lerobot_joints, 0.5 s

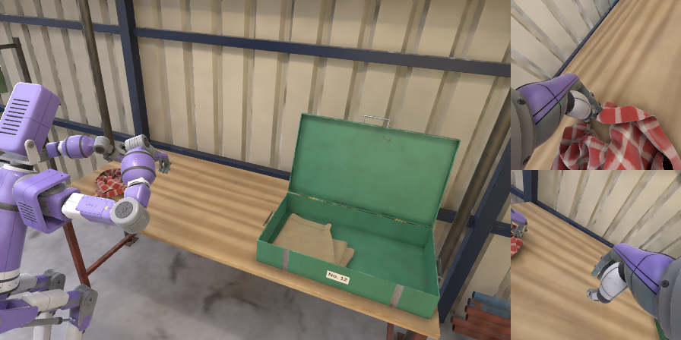R joints 126 89 -59 124 85 -78 40, 465 -328 251, 9 10 -99, 100 -2 9, 28, tips 15 25 124, 21 69 125, 4 69 125, -13 70 122. L joints 113 28 -78 90 61 -63 30, 625 12 60, 0 0 -100, -84 55 0, 0, tips 14 -57 119, 22 -48 125, 4 -49 125, -13 -47 122. Torso joints 264. Base. Camera -475 -1183 947, 81 34 -48, 41 -91 4
{"right_j1.pos": 125.7, "right_j2.pos": 88.6, "right_j3.pos": -59.3, "right_j4.pos": 124.5, "right_j5.pos": 85.4, "right_j6.pos": -78.4, "right_j7.pos": 40.2, "right_grip.pos": 30, "right_thumb_x.pos": 14.9, "right_thumb_y.pos": 25.4, "right_thumb_z.pos": 124.0, "right_index_x.pos": 20.8, "right_index_y.pos": 68.6, "right_index_z.pos": 125.3, "right_middle_x.pos": 4.1, "right_middle_y.pos": 69.0, "right_middle_z.pos": 125.3, "right_ring_x.pos": -13.0, "right_ring_y.pos": 69.8, "right_ring_z.pos": 121.7, "left_j1.pos": 113.4, "left_j2.pos": 28.3, "left_j3.pos": -78.2, "left_j4.pos": 89.8, "left_j5.pos": 60.8, "left_j6.pos": -62.7, "left_j7.pos": 30.2, "left_grip.pos": 0, "left_thumb_x.pos": 13.5, "left_thumb_y.pos": -56.6, "left_thumb_z.pos": 119.2, "left_index_x.pos": 22.3, "left_index_y.pos": -47.5, "left_index_z.pos": 124.7, "left_middle_x.pos": 3.7, "left_middle_y.pos": -49.1, "left_middle_z.pos": 124.8, "left_ring_x.pos": -12.7, "left_ring_y.pos": -47.1, "left_ring_z.pos": 122.0, "t1.pos": 263.7, "forward.pos": 0.0, "left.pos": 0.0, "turn_left.pos": 0.0}

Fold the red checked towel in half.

{"right_j1.pos": 125.7, "right_j2.pos": 88.7, "right_j3.pos": -59.3, "right_j4.pos": 124.5, "right_j5.pos": 85.4, "right_j6.pos": -78.4, "right_j7.pos": 40.2, "right_grip.pos": 30, "right_thumb_x.pos": 15.0, "right_thumb_y.pos": 25.1, "right_thumb_z.pos": 124.0, "right_index_x.pos": 20.8, "right_index_y.pos": 68.4, "right_index_z.pos": 125.3, "right_middle_x.pos": 4.1, "right_middle_y.pos": 69.2, "right_middle_z.pos": 125.3, "right_ring_x.pos": -13.0, "right_ring_y.pos": 69.9, "right_ring_z.pos": 121.7, "left_j1.pos": 114.4, "left_j2.pos": 28.7, "left_j3.pos": -77.4, "left_j4.pos": 90.8, "left_j5.pos": 61.4, "left_j6.pos": -63.9, "left_j7.pos": 30.5, "left_grip.pos": 0, "left_thumb_x.pos": 20.5, "left_thumb_y.pos": -82.6, "left_thumb_z.pos": 101.1, "left_index_x.pos": 18.4, "left_index_y.pos": -25.8, "left_index_z.pos": 112.6, "left_middle_x.pos": 5.0, "left_middle_y.pos": -37.5, "left_middle_z.pos": 117.9, "left_ring_x.pos": -12.7, "left_ring_y.pos": -47.0, "left_ring_z.pos": 122.0, "t1.pos": 263.7, "forward.pos": -0.1, "left.pos": -0.1, "turn_left.pos": 0.0}
